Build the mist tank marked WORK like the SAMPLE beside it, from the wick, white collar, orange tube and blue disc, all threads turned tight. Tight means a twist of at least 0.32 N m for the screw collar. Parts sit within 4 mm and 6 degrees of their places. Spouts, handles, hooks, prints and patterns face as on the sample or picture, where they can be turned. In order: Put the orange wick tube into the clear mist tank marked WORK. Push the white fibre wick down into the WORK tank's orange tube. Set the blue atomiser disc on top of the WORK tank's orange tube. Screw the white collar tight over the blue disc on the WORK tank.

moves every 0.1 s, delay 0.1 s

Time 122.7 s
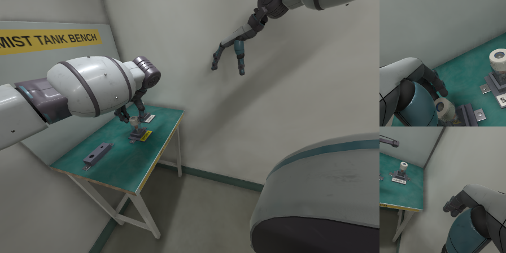C538 R546536409500600501425499567119t521486652i530630654m506630655e627458301 L435587380500600501600500490049t522477653i534407654m509407654e411531274

hold
hold
Lt500498500i500502500m500502500
Lt500495500i500505500m500506500
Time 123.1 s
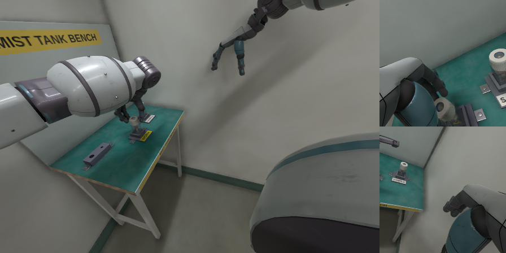C538 R546536409500600500425500567119t521486652i530630654m506630655e627458301 L435587380500600500599500490049t522477653i534407654m509408654e411531274

Lt500491500i500509500m500509500
Lt500489500i500510500m500506500
Lt500496500i500505500m500505500
Lt500501500m500501500
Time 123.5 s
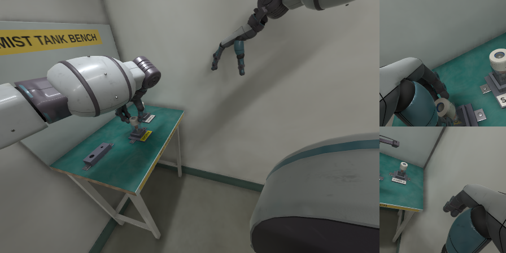C538 R546536409500600500425499567119t521486652i530630654m506630655e627458301 L435587380500600500599500490033t522469653i534416655m509414655e411531274

Lt501487497i499506498m499508497
L500501501t502472491i498513496m499514494
Lt503464488i498516495m499517493
L500500500t503466488
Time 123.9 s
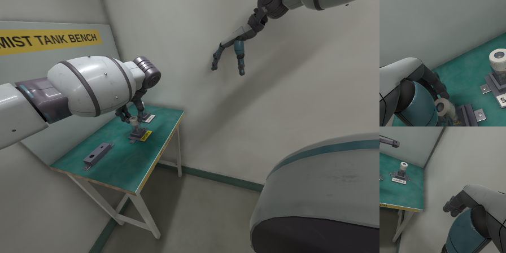C538 R546536409500600500425499567119t521486652i530630654m506630655e627458301 L435587380500600500599500490030t522467652i534417654m509416654e411531274

Li498517495m499518494
Lt503468489m499517494
L500500500500505500500t503470490i497515495m500516494
L500501500500520500500t502473491i497514496m500515494
L500502499500536499500t502479494i498511497m500512496e469497475
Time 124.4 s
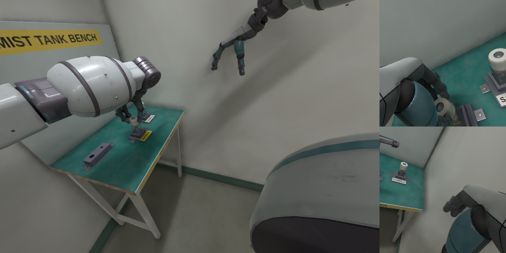C538 R546536409500600500425499567119t521486652i530630654m506630655e627458301 L435587380500600500599500487029t522467652i534418654m508417654e410531274

L500502498500549499500t501482495i499509498m500510497
L500502498500555499500t501480495i499510498m500511497e458503460
L500502498500554499500t501478494i498511497m500512496
L500502499501551499500e470504466
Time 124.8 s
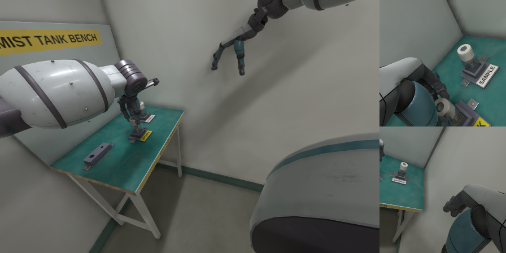C538 R546536409500600501425499567119t521486652i530630654m506630655e627458301 L435588380499600499563500422030t522468653i534417654m509417654e392531257

L499502499501545499500
L499502499501539498500t501477494e485499481
L499502499500536498500e491489487
L499502499500535499500t501476493i499512497e495497493
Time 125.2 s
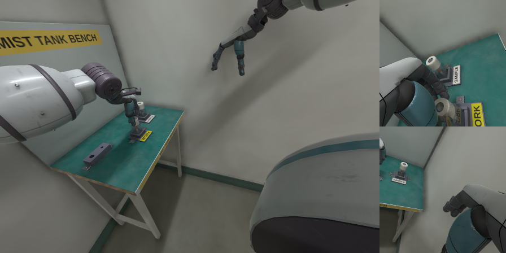C538 R546536409500600500425499567119t521486652i530630654m506630655e627458301 L435588380499600500504500400030t522468653i534417654m509417654e385529249

L499502500500534499500
L498502500500534498500
L498502500500533499500
L499502500500531499500
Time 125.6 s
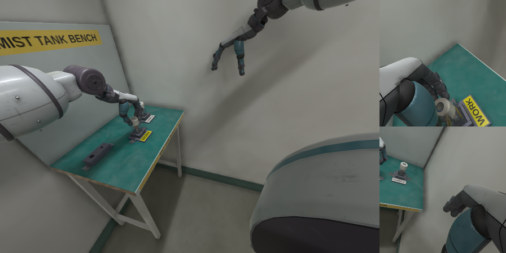C538 R546536409500600501425499567119t521486652i530630654m506630655e627458301 L434588379500600501454500411030t522467653i534418654m509417654e385538250

L500502500499530499500e513516516
L499502500499528500500
L499502500499527500500
L499502500499526500500t499477494
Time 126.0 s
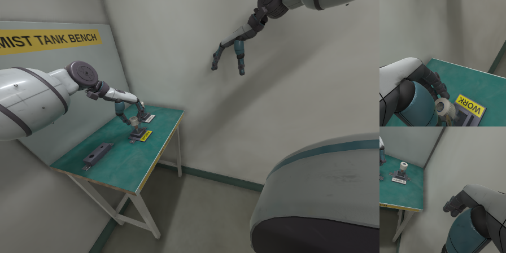C538 R546536409500600501425499567119t521486652i530630654m506630655e627458301 L434588379500600501421501438030t524467653i534417654m509417654e391544257

L499502500499526500500
L500502500499526501500e525493526
L500502500499522501500t494479494e522486522
L500502499499512500500
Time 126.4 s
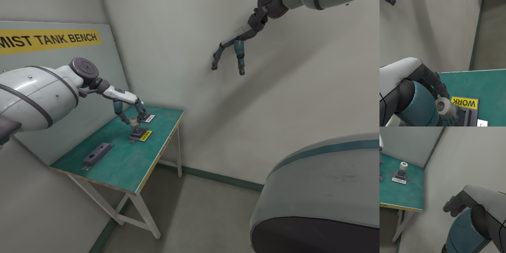C538 R546536409500600501425500567119t521486652i530630654m506630655e627458301 L434588380500600501404501471029t528467653i534417655m508418654e400542266

L500502499t491480494i498512497m501509497
hold
Lt489480494m501508497
L500502499500506501500
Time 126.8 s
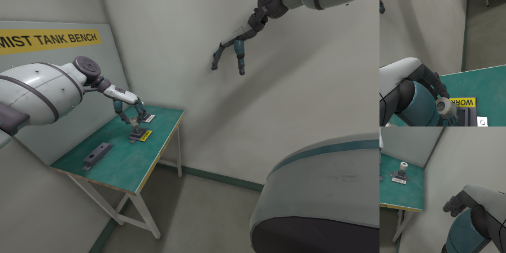C538 R547536409500600501425500567119t521486652i530630654m506630655e627458301 L434588380501600500403501476029t528467653i534416655m508418654e402542267

L499502499500515501500t488481494
L499502499500518500500
L500502499499511500500t487481494
L500502499
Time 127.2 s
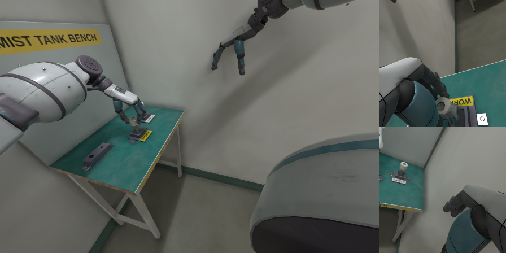C538 R546536409500600500425499567119t521486652i530630654m506630655e627458301 L434588380501600501400501492029t529467653i534416655m508418654e407542272

Lt486480493
hold
hold
Lt493489497i499507498m501506498
Lt499499500i500501500m500501500
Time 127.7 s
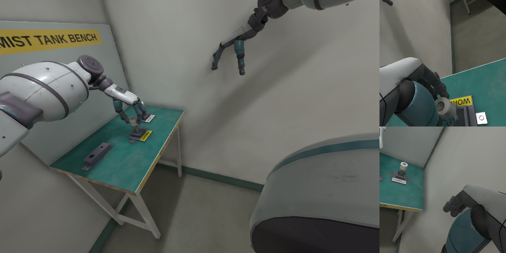C538 R546536409500600500425499567119t521486652i530630654m506630655e627458301 L434588379501600500400501493029t526467653i534416655m508418654e407542272

Lt500501500i500499500m500499500
hold
Lt499501500i500499500m500498500
Li500499500
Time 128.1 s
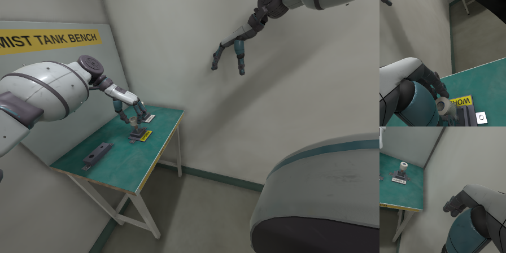C538 R547536409500600500425499567119t521486652i530630654m506630655e627458301 L434588379500600500400501494033t527469653i534414655m508416654e408542272

Lt499504500i500496500m500495500
Lt496509500i500492500m501491500
Lt495511500i500491500m502488500
Lt496507500i500494500m501493500
hold
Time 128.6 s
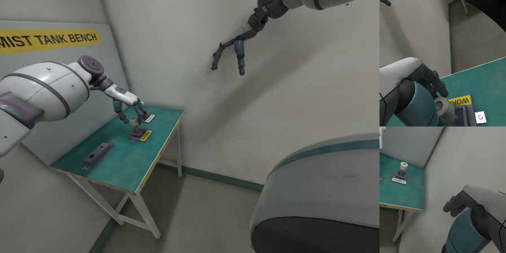C538 R547536409500600500425499567119t521486652i530630654m506630655e627458301 L434588379500600500400500494052t523478653i534406655m509405654e408542272

Lm500501500
Lt499500500
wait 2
L500491500e500489501
L500481500e500480500
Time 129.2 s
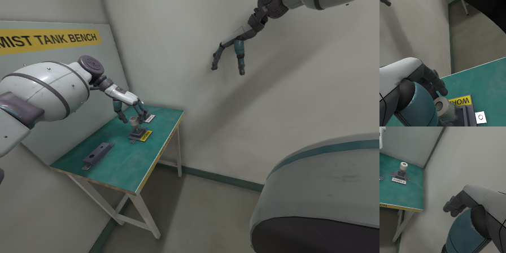C538 R547536409500600500425500567119t521486652i530630654m506630655e627458301 L434587379500600500400500494054t522479653i534405655m509405654e408540272

L497470500e502474501
L494464500e504475502
L492461499
L491465499
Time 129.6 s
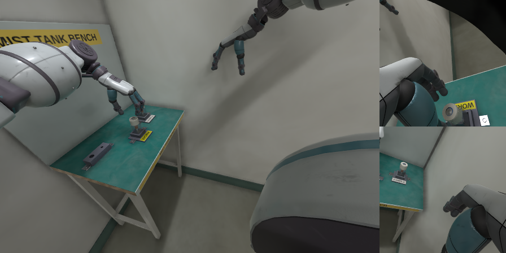C538 R547536409500600500425500567119t521486652i530630654m506630655e627458301 L432572379500600500400500494054t521479653i534405655m509405654e409530273

L491472500
L493482500
L497491500
L499497500
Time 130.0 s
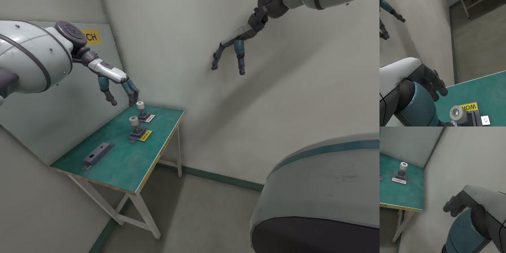C538 R547536409500600501425499567119t521486652i530630654m506630655e627458301 L429563379500600500400500494054t521479653i534405655m509405654e411525274

hold
hold
hold
hold
